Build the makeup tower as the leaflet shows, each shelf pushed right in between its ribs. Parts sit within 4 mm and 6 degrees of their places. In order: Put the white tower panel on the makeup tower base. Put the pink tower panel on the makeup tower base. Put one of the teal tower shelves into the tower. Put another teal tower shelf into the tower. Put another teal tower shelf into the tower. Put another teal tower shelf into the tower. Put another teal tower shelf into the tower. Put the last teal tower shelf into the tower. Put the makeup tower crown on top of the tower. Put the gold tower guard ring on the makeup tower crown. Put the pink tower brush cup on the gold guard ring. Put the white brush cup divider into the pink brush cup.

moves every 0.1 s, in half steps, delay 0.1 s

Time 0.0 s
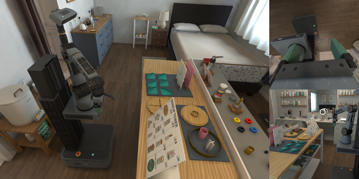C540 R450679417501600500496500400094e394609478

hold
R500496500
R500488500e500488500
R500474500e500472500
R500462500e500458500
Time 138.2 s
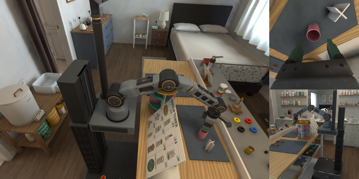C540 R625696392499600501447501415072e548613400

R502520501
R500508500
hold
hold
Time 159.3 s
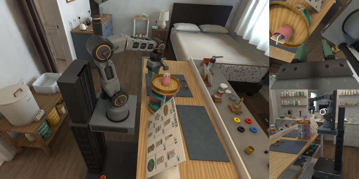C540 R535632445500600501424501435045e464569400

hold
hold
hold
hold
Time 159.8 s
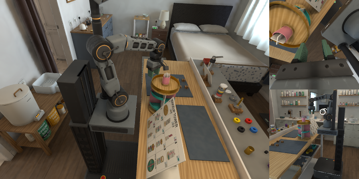C540 R535632445500600501424501435045e464569401

done
